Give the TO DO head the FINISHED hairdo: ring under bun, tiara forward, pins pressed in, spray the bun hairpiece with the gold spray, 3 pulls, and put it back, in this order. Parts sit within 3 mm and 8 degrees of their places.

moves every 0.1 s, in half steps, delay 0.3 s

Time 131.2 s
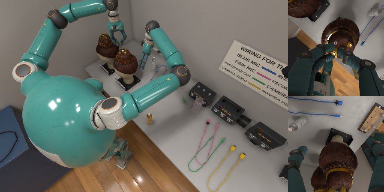C557 R494668430481598508461500408122t500430645i512569646m488570646e533627357 L454650450500600500600500495004t500511645i512489647m488490647e381604442

L500502500501500502500
L502504499502500504500
L502504499502500505500
L502504499503500507500
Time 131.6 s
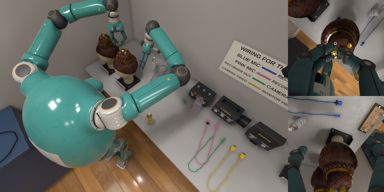C557 R494668430481598508461500408122t500430645i512569646m488570646e533627357 L454650450499600500600501495004t500511645i512489647m488490647e381604442

L502504499503500507500
L501506497503500507500
L501506497502500505500
L502506499502500505500
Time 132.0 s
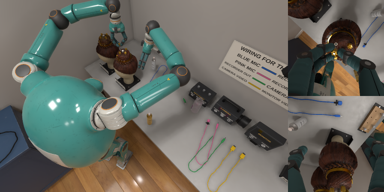C557 R494668430481598508461500408122t500430645i512569646m488570646e533627357 L455651449495600502600506495004t500511645i512489647m488490647e384604441

L503510501
L500514500
L500518500
L500516500
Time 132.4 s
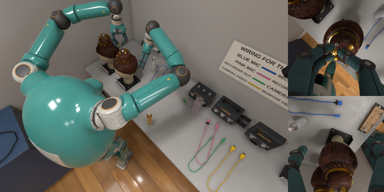C557 R494668430481598508461500408122t500430645i512569646m488570646e533627357 L455653449491599504599509495004t500511645i512489647m488490647e386604440

L500510500
hold
hold
L500502500t500495498i500504499m500505498
